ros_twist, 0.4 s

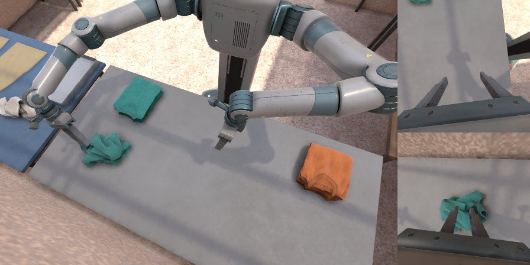R 764 -476 121, 21 43 -88, 13 -90 -41, 34. L 535 116 212, 0 -17 -99, -100 1 0, 101. Base. Camera 855 193 979, -35 -21 -91, -39 92 -6

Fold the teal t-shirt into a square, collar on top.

right_twist: {linear: {x: 0.003, y: 0.010, z: -0.036}, angular: {x: 0.09, y: 0.08, z: -0.20}}
right_gripper: {position: 0.034}
left_twist: {linear: {x: 0.000, y: 0.000, z: 0.000}, angular: {x: 0.00, y: 0.00, z: 0.00}}
left_gripper: {position: 0.101}
cmd_vel: {linear: {x: 0.000, y: 0.000}, angular: {z: 0.000}}
